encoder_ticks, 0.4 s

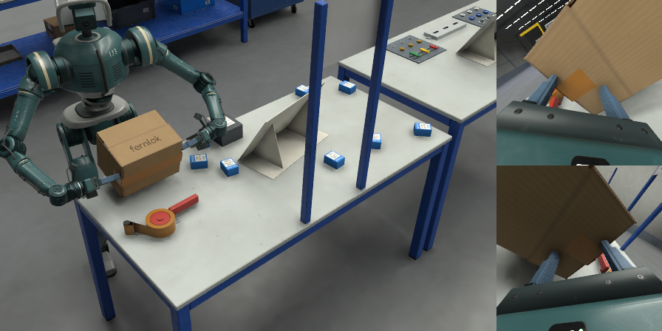R joints 39 41 -48 69 143 -73 43, 496 -143 141, -2 100 -8, 77 7 63, 80. L joints 26 47 -39 84 143 -61 44, 471 148 145, 13 -99 -5, -77 -7 -63, 80. Torso joints 403. Base. Camera 2179 -644 1468, -67 44 -60, 55 83 -1
2497,2516,1500,2837,3676,1212,2532,80,2347,2581,1602,3009,3678,1355,2547,80,403,0,0,2048

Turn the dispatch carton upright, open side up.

2523,2509,1450,2837,3668,1240,2714,80,2357,2616,1557,3033,3678,1396,2730,80,403,0,0,2048
